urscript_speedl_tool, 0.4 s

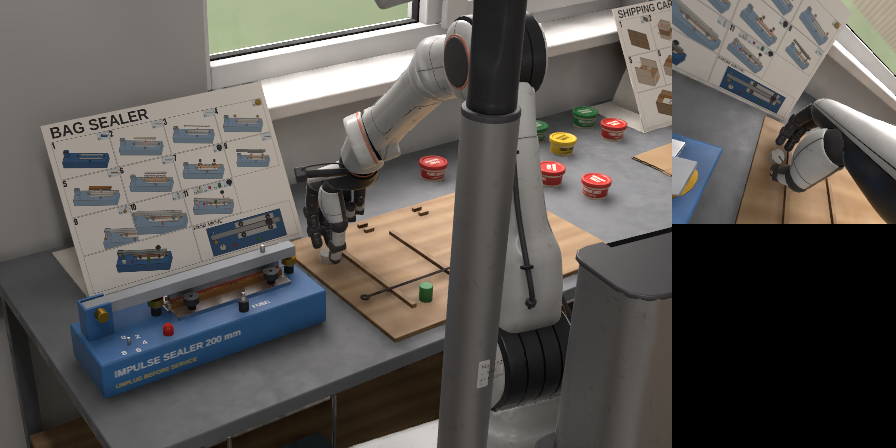R -5 845 1524, 0 100 0, -34 0 94, 36, tips 21 38 177, 33 95 178, 9 95 178, -14 57 94, -31 55 85. Base. Camera 887, 0 47 88, 100 -1 0

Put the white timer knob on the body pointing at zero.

speedl(in_tool([0.001, 0.001, 0.016, 0.00, 0.00, 0.00]), a=5)
rq_move(188)
set_thumb([0.000, 0.000, 0.000])
set_index([0.000, 0.000, 0.000])
set_middle([0.000, 0.000, 0.000])
set_ring([0.000, 0.000, 0.000])
set_little([0.000, 0.000, 0.000])
set_base([0.000, 0.000, 0.000])
